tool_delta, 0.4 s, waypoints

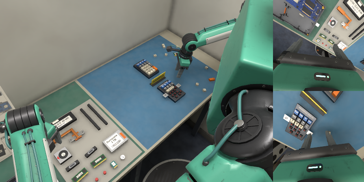R 288 861 893, -9 100 -1, -1 1 100, 50. L -250 686 297, 0 100 0, 39 0 92, 110. Base. Camera 943, 4 76 65, 100 -6 0

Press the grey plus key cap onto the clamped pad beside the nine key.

R450599496491500590500 L500500500500500500500 B500500500
